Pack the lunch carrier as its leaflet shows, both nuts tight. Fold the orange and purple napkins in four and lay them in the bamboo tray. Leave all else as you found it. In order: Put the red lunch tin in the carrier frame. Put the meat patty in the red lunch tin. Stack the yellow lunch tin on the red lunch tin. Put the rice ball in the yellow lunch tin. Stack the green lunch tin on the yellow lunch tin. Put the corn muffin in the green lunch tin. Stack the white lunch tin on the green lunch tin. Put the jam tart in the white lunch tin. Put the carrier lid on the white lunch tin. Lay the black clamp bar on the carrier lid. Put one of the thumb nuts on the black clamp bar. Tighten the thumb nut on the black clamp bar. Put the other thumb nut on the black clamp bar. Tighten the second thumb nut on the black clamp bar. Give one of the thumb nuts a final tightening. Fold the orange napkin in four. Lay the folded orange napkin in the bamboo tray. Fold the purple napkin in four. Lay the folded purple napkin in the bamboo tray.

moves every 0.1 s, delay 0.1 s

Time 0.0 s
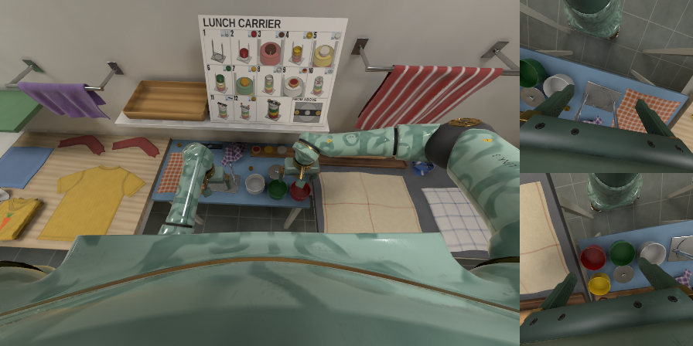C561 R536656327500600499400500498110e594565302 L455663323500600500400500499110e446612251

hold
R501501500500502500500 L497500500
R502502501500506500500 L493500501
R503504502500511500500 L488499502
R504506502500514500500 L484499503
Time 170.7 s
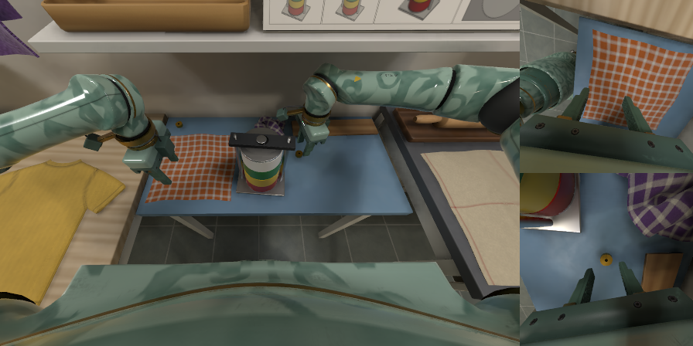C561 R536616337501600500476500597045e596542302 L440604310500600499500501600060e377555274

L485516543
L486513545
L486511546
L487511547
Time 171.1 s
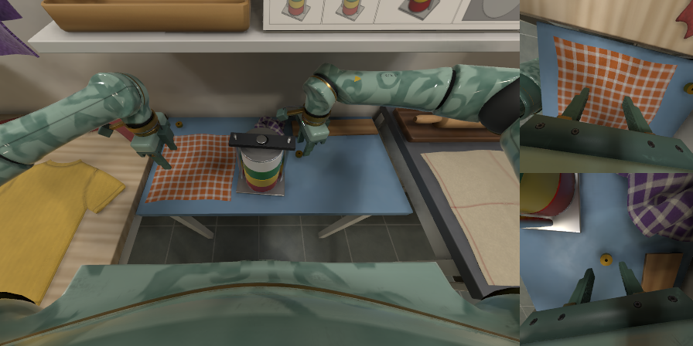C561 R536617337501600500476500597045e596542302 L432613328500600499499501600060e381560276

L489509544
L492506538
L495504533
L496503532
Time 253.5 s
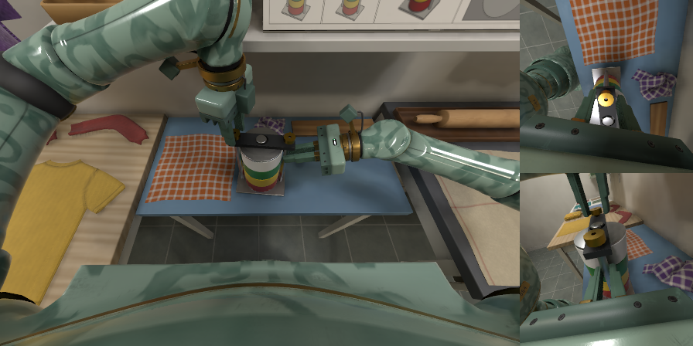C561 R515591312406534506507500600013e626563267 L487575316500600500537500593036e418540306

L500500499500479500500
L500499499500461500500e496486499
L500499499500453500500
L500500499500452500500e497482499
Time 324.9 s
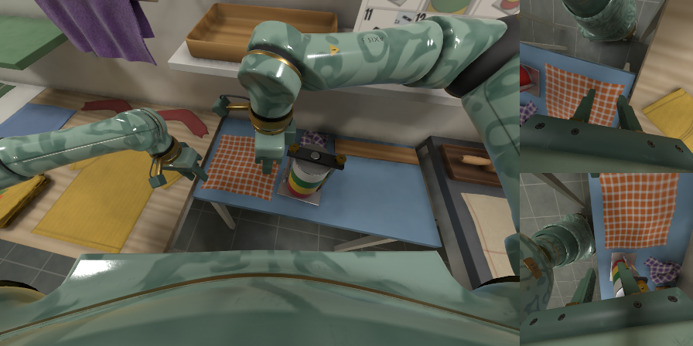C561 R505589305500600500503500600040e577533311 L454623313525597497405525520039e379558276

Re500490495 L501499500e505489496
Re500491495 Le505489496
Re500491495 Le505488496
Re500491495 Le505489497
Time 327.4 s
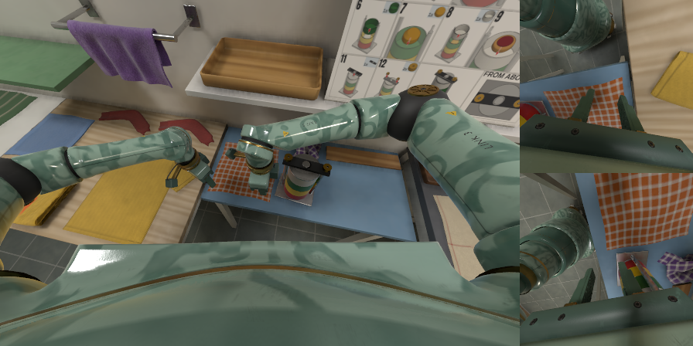C561 R505630309510599499516499599043e569556311 L454645321517599496424516563042e388569282

R503520506500503501500 L500503502503516503500
R503520506500503501500 L500503502502516502500
R503520506501503501500 L499503502502515502500
R503520506501503501500 L499503503503515502500
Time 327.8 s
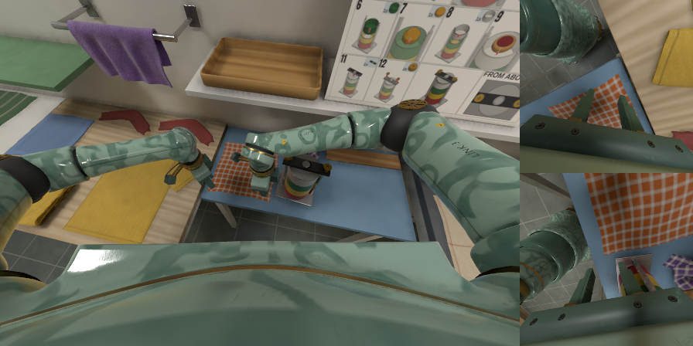C561 R506640311509600498521500598043e569562309 L454647322512599496441510580042e391570284

R503520505500503500500 L500504503503515503500
R503517504500502500500 L499506504502515503500
R502514503 L498507505502516502500
R502511503 L498508504502516502500
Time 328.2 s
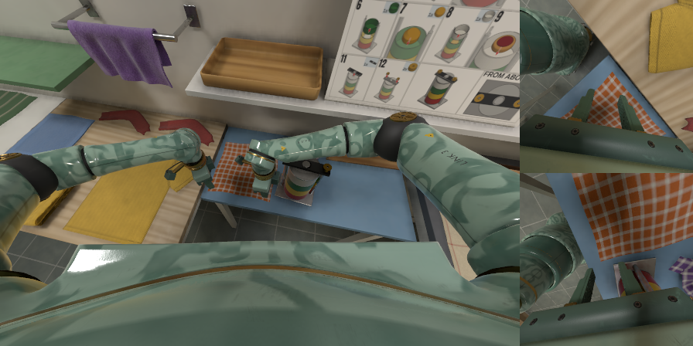C561 R507649314509600498525500597043e569567307 L453649324507600498462505592042e393571286

R501510502 L498508504502516503500
R501509502 L498508504502516503500
R501509502 L498508504501515502500
R501510501 L499509504501514502500
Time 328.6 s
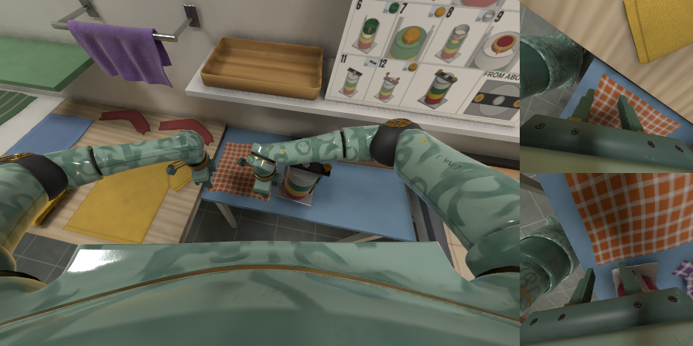C561 R508654315509600498525500597043e568570306 L452653326503600499486501599042e395572287

R501510501 L499510503501512502500
R501509502 L499511501501508501500
R501509502 L500511500501506500500
R501507501 L500509500500504500500
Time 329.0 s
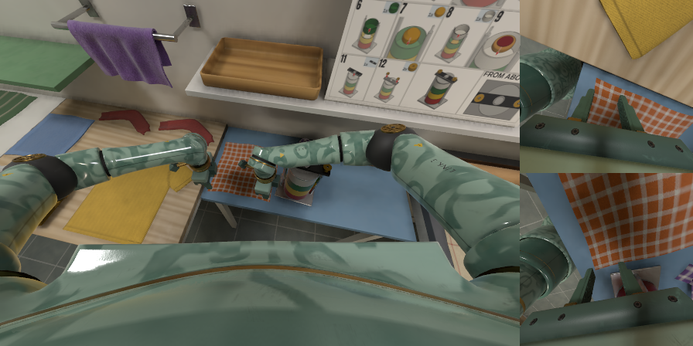C561 R508658316509600498525500597043e568572305 L452657327500600500503500600042e398574287

R501505501 L500506500500503500500
L500503500
hold
hold
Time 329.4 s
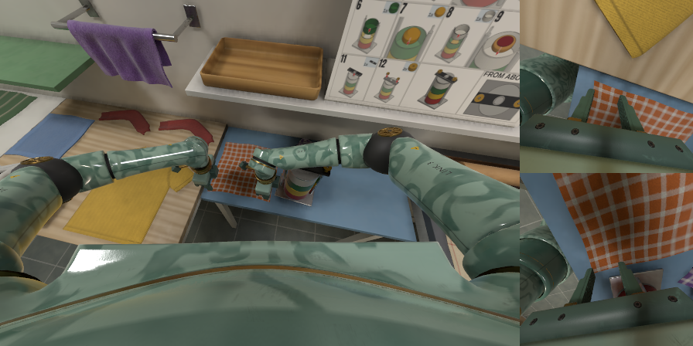C561 R508661316509600498525500597043e567573304 L452661327500600500509500600042e399576287

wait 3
R500500500
hold
hold
R500501500 L501501500
R500503500 L501503500
R500505499 L501505500
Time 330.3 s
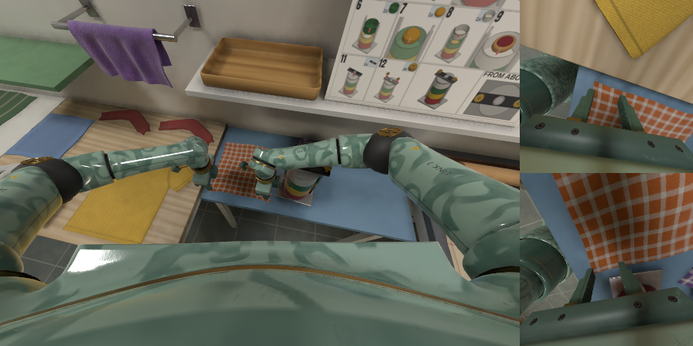C561 R508661316509600498525500597043e567574304 L452661328500600500509500600042e399576287

R500506499 L501506500
R500506499 L502506501
R500506499500500501500 L502506501
R500504499 L501504500
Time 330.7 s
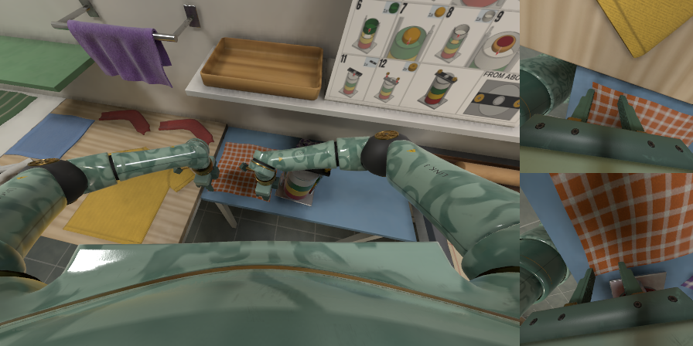C561 R509664316509600498525500597043e566575303 L452664328500600500509500600042e401577287

R500503500 L500503500
R500503500 L500503500
R500502499 L500502499
R500501499 L500502499500500500497
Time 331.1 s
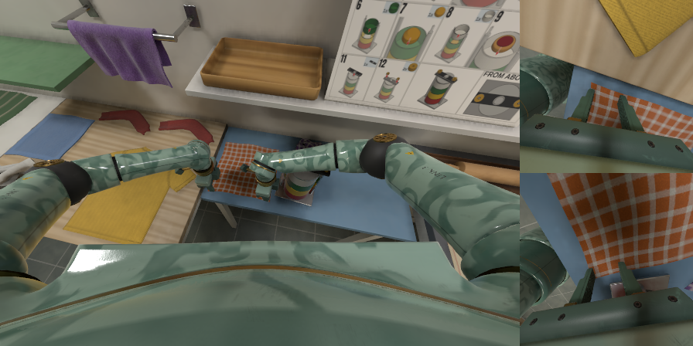C561 R508666316508600498525500597043e566576302 L452666328500600500509500600042e402578287

R500501500
R500501500500500500497
hold
hold
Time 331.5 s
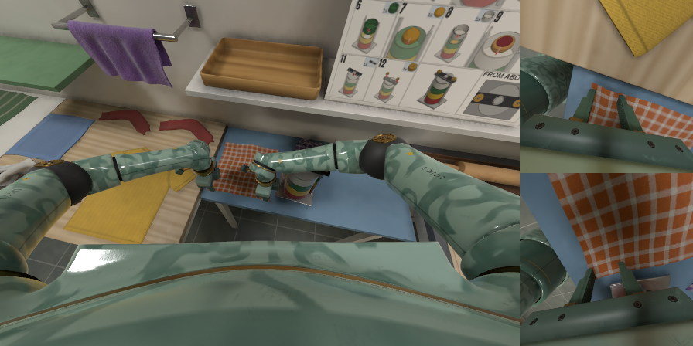C561 R508666316508600498525500597043e566576302 L452666328500600500509500600040e401578287

hold
L500502499500500500503
hold
R500501500500500500503 L500502499499500500497
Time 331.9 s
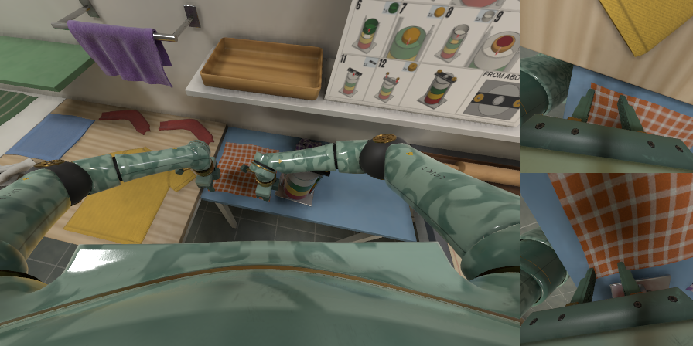C561 R508666316508600498525500597040e566576302 L452666328500600501509499600042e401578287

hold
R500501500500500499497
hold
hold
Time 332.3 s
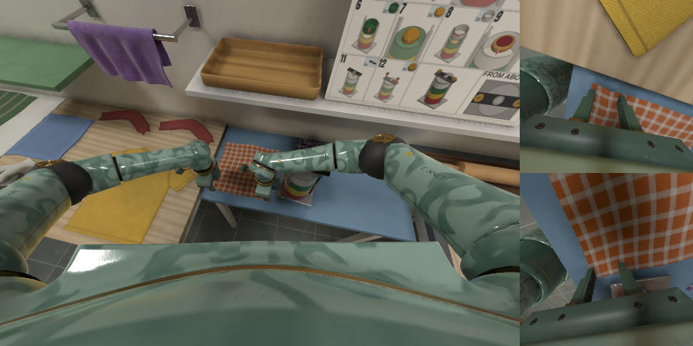C561 R508666316508600498525500597040e566576302 L452666328500600500509500600039e402578287

R501501500500500500497 L500502499500500500497
hold
R500501500500500500497 L499502499499500500497
hold
